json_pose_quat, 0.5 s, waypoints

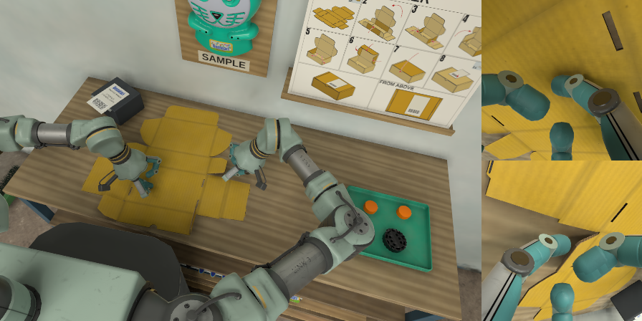R 515 -185 36, -2 46 -89, -1 89 46, 9, tips 0 0 147, 16 10 108, -16 10 108. L 429 47 15, 1 -31 -95, -2 95 -31, 10, tips 0 -2 146, 17 -10 108, -16 -9 109. Base. Camera 13 -274 884, 54 7 -84, 19 -98 4
{"right": {"position": [0.515, -0.185, 0.036], "rotation": [0.008, 0.008, -0.972, -0.236], "gripper": 0.009, "thumb": [0.000, 0.000, 0.147], "index": [0.016, 0.010, 0.108], "middle": [-0.016, 0.010, 0.108]}, "left": {"position": [0.429, 0.047, 0.015], "rotation": [0.003, -0.008, 0.988, -0.157], "gripper": 0.010, "thumb": [0.000, -0.002, 0.146], "index": [0.017, -0.010, 0.108], "middle": [-0.016, -0.009, 0.109]}, "base": [0.000, 0.000, 0.000]}

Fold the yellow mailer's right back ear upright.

{"right": {"position": [0.529, -0.162, 0.020], "rotation": [0.005, 0.007, -0.972, -0.233], "gripper": 0.010, "thumb": [0.000, 0.001, 0.146], "middle": [-0.017, 0.009, 0.109]}, "left": {"position": [0.428, 0.048, 0.009], "rotation": [0.001, -0.010, 0.988, -0.154], "gripper": 0.021, "thumb": [0.000, 0.017, 0.154], "index": [0.017, -0.009, 0.109]}}
